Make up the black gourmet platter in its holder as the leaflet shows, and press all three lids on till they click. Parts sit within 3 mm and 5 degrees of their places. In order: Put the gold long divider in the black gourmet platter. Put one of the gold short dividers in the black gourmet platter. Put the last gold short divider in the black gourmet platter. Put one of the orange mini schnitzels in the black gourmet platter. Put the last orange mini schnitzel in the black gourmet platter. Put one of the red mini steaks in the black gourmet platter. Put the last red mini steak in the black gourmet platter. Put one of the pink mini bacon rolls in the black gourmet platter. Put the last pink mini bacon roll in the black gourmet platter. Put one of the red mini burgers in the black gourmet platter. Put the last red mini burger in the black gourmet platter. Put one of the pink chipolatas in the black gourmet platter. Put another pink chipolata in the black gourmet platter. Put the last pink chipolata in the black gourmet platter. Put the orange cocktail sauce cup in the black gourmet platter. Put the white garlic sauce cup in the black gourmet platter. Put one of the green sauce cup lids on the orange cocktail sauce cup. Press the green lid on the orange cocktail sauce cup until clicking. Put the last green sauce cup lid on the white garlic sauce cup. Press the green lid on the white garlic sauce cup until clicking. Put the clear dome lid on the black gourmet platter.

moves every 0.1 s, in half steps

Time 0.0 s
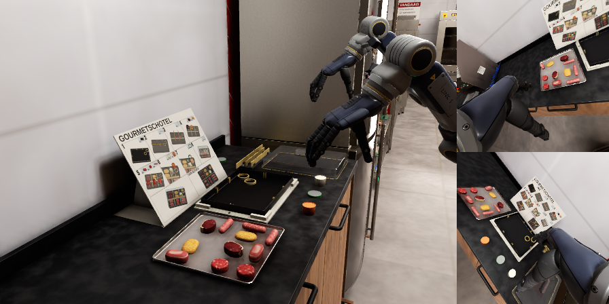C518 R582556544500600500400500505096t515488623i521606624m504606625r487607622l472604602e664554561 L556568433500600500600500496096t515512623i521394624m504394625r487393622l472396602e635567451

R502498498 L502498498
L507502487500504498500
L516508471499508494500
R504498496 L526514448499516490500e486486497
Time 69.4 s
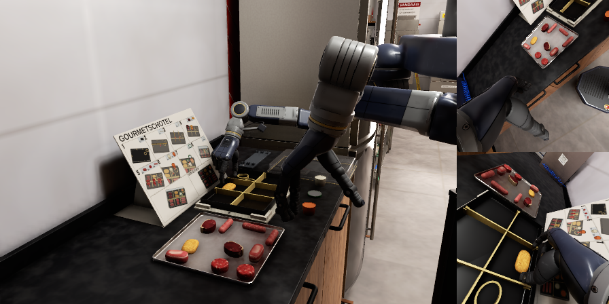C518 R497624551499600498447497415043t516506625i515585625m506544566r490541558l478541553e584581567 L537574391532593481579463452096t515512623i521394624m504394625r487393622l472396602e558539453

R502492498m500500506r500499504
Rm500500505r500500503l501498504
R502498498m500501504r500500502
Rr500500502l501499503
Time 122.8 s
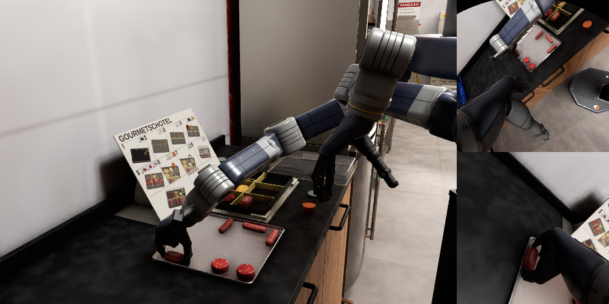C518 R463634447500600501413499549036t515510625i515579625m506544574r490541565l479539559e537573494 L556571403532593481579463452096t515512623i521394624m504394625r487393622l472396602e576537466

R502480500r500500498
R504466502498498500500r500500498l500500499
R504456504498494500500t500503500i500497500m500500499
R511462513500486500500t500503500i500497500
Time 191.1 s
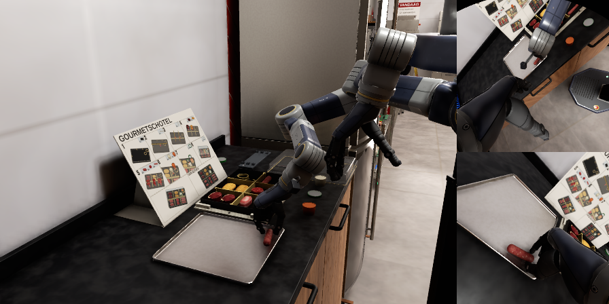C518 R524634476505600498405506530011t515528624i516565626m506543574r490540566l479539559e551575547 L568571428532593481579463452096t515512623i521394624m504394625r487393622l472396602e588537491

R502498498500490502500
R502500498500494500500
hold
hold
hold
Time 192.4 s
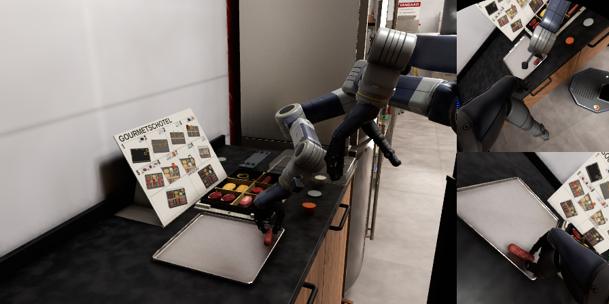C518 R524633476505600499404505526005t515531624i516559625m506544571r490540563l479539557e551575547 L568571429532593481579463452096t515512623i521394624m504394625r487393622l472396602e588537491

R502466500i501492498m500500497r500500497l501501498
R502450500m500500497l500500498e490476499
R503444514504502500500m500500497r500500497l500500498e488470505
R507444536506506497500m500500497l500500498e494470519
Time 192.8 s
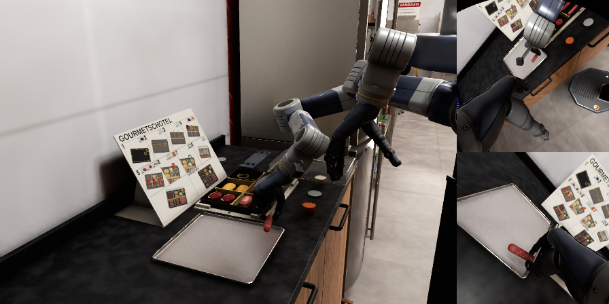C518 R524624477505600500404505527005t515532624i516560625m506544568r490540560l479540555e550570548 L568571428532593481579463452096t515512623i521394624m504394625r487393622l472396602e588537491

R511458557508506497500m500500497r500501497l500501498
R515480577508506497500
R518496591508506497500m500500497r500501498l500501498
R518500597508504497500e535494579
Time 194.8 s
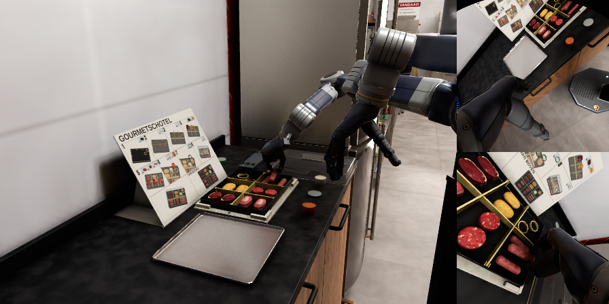C518 R539623564517596521412505546006t515532624i516560625m507545563r490543555l478542551e600555603 L568571429532593481579463452096t515512623i521394624m504394625r487393622l472396602e588537491

hold
hold
hold
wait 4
R502508498
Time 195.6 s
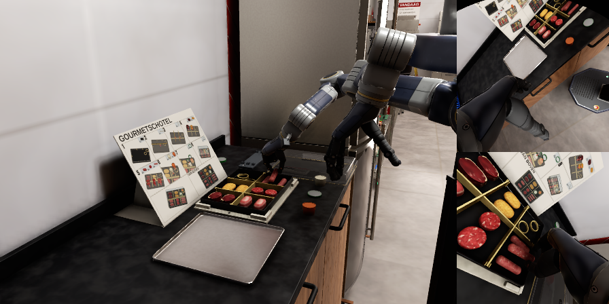C518 R539624564517596521411505546006t515532624i516560625m507545563r490543555l478542551e600555603 L568571429532593481579463452096t515512623i521394624m504394625r487393622l472396602e588537491

R502518498500502500500e494508497
R504522498500504500500e492506497
R502518498500504500500e494510497
R502510498
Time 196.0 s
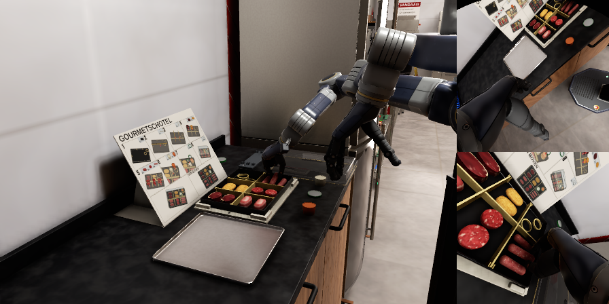C518 R540628564517596521412505548006t515532624i516560625m507545563r490543555l478542551e599557602 L568571429532593481579463452096t515512623i521394624m504394625r487393622l472396602e588537491

hold
hold
hold
hold
Rt500505499i501496499
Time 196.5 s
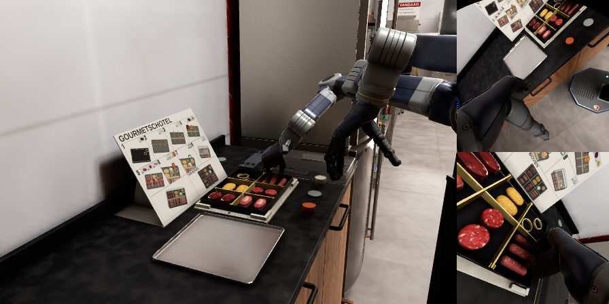C518 R539628563518596521413505548006t515532624i516560625m507545563r490543555l478542551e599558602 L568571429532593481579463452096t515512623i521394624m504394625r487393622l472396602e588537491

Rt499500500i500499500
R500498498t500498500i500501500
Rt500498500i499502500
hold
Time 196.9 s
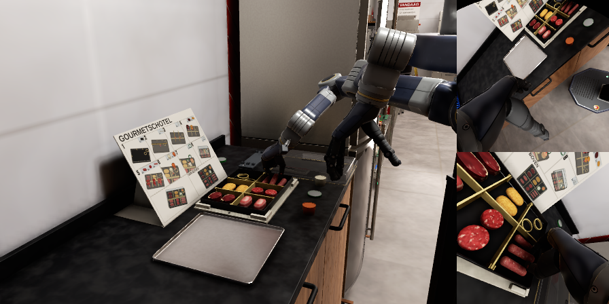C518 R539628563518596521413505548009t514529624i515562625m507545563r490543555l478542551e598558602 L568571429532593481579463452096t515512623i521394624m504394625r487393622l472396602e588537491

Ri500501500
R504492500i500502500m500500502r500499502l500499501
R504484500i500502500m500500504r500496504l501497503
R502480500496500502500i500502500m500498505r500499505l500499504
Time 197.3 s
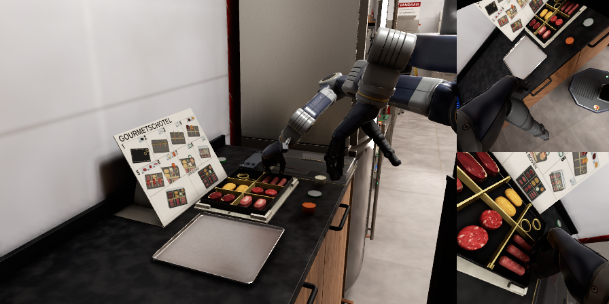C518 R539627564518596521413505548010t515529624i515564625m507545565r490542557l478541552e599557602 L568571429532593481579463452096t515512623i521394624m504394625r487393622l472396602e588537491

R502484500491500507500m500497505r500499503l500499503
R504488500483502510500m500499506r500500506l501499506
R506488501479502512500
R508490503479502512500m500501504r500500504
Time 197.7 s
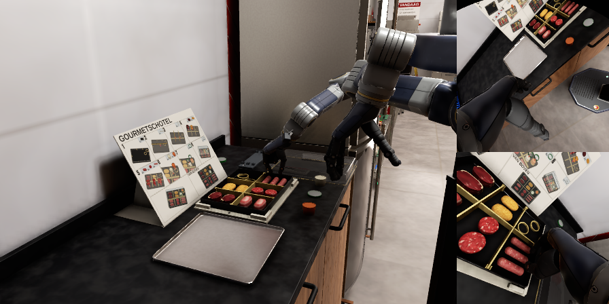C518 R540624564510599508413505549010t515529624i515565626m507543572r490541565l479539559e609557604 L568571429532593481579463452096t515512623i521394624m504394625r487393622l472396602e588537491

R508494503483500510500
R506496501487500507500e540498503
R506498499490502505500
R504498500494500505500
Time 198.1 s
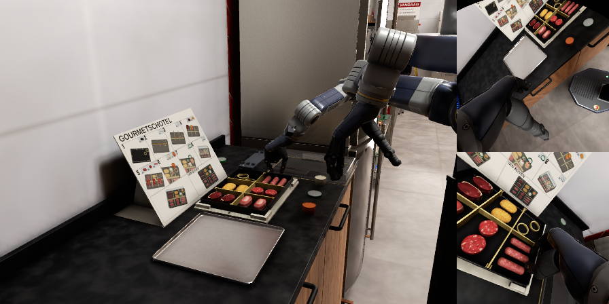C518 R540624564505600498413505549010t515529624i515565626m507543574r490541565l479539559e618557605 L568571429532593481579463452096t515512623i521394624m504394625r487393622l472396602e588537491

hold
hold
hold
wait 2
R509498483500496500500t500491500i499509500
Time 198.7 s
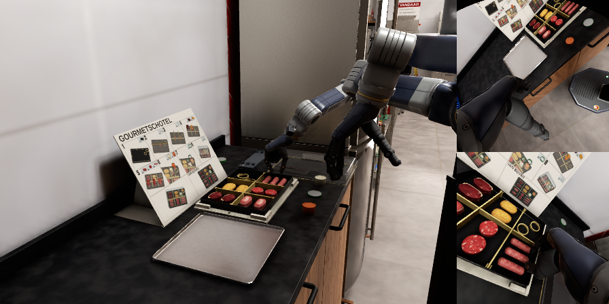C518 R540623564504600498413505548010t515529624i515565626m507543574r490541565l479539559e620557605 L568571429532593481579463452096t515512623i521394624m504394625r487393622l472396602e588537491

R515498465500492500500t500485500i499515500
R521500442502486502500i500513500e478510498
R527500423502480502500e470516497
R533498413500476502500e463522491
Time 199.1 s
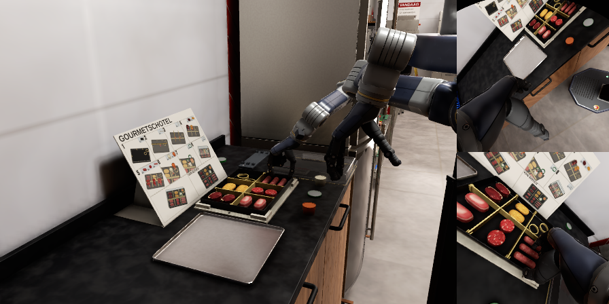C518 R544624555504600499409504541031t514516624i515579626m507543574r490541565l479539559e616560604 L568571429532593481579463452096t515512623i521394624m504394625r487393622l472396602e588537491

R534498409500476502500e455526490
R534500409500476502500e444532485
R532500409500476502500e436538479
R532500411500476502500e431540472
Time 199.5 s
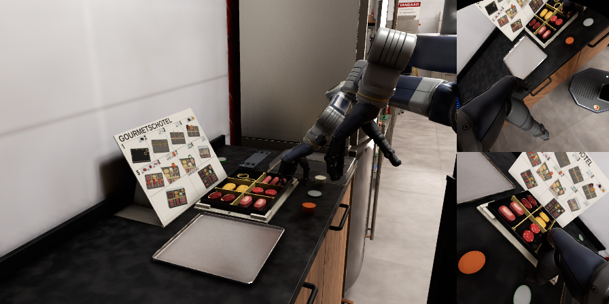C518 R551624532502600500402502521033t514514624i515580626m507543574r490541565l479539559e604567601 L568571429532593481579463452096t515512623i521394624m504394625r487393622l472396602e588537491

R533500415500478502500e431542466
R528500427500482502500
R523498442500484502500
R517498460500488502500
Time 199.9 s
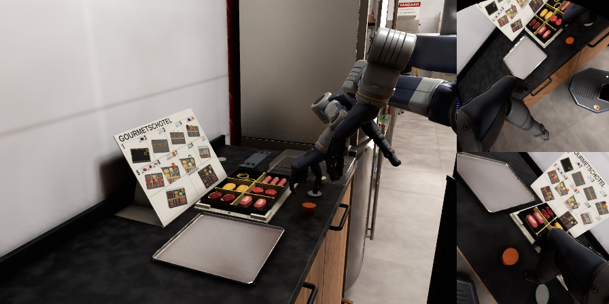C518 R556624518501600500400501507033t514514624i515580626m507543574r490541565l479539559e590576593 L568571429532593481579463452096t515512623i521394624m504394625r487393622l472396602e588537491

R512500475500494500500
R507500487500498500500
hold
hold
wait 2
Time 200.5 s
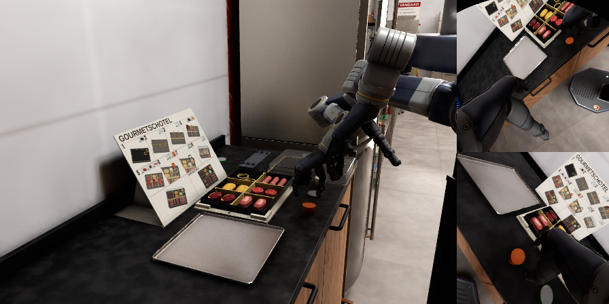C518 R558624513500600500400500503033t514514624i515580626m507543574r490541565l479539559e588578591 L568571429532593481579463452096t515512623i521394624m504394625r487393622l472396602e588537491

R503508486
R502518474500498500500
R504524472
R504526478
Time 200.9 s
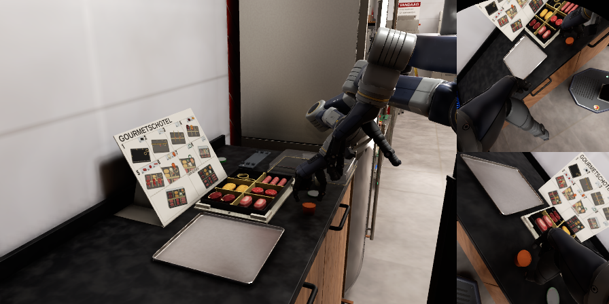C518 R558627509500600500400500502033t514514624i515580626m507543574r490541565l479539559e585582587 L568571429532593481579463452096t515512623i521394624m504394625r487393622l472396602e588537491

R503524486
R501520494
hold
R502502500
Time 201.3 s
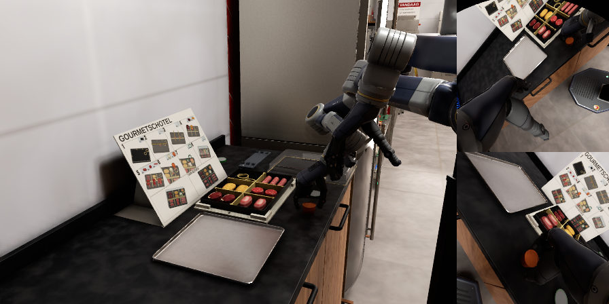C518 R558631508500600500400500502033t514514624i515580626m507543574r490541565l479539559e585583585 L568571429532593481579463452096t515512623i521394624m504394625r487393622l472396602e588537491

hold
hold
Rt501505500i500496500
Rt501506500i500495500
Ri500495500
